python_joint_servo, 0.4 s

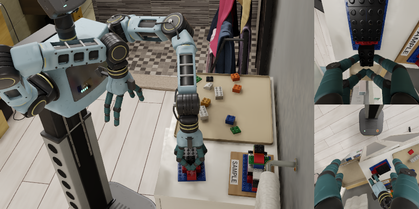R joints 157 28 -124 117 -36 77 153, 338 -86 285, 0 0 -100, 0 100 0, 112, tips 19 -66 131, 19 66 131, -19 66 131, -19 -66 131. L joints 107 6 -120 74 -66 55 90, 544 -38 84, 14 -21 -97, 86 52 1, 24, tips 19 20 129, 19 -21 131, -19 -5 128, -19 4 128. Torso joints 796. Base. Camera 984 -759 1062, -47 61 -64, 83 55 -8
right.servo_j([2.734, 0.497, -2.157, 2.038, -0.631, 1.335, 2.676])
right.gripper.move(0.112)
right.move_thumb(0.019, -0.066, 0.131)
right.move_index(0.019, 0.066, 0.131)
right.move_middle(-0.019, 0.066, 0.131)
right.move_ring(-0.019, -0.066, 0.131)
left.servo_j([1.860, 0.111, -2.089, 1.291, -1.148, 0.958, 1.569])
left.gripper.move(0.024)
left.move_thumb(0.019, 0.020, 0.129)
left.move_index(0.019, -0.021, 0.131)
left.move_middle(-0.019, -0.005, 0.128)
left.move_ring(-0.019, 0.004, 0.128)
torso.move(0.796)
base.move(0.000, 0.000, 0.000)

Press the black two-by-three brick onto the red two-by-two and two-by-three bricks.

left.servo_j([1.850, 0.101, -2.096, 1.281, -1.156, 0.945, 1.583])
left.gripper.move(0.010)
left.move_thumb(0.019, -0.010, 0.114)
left.move_index(0.019, 0.025, 0.098)
left.move_middle(-0.019, 0.029, 0.098)
left.move_ring(-0.019, -0.032, 0.096)
